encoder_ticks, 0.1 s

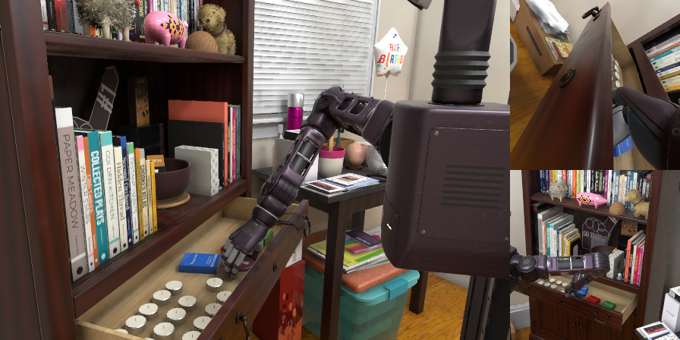R joints -66 112 21 124 15 -15 42, 388 -236 620, 22 -14 -97, 51 86 -1, 51, tips 12 9 104, 18 73 105, 4 72 105, -10 67 102, -23 68 91. Torso joints 446. Camera 230 567 1062, 16 -96 -24, -99 -17 2
1294,3323,2284,3459,2217,1876,2531,51,12,9,104,18,73,105,4,72,105,-10,67,102,-23,68,91,446

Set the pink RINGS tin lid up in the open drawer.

1295,3322,2283,3460,2218,1875,2531,38,11,9,104,18,73,106,4,73,105,-10,68,102,-23,69,91,446
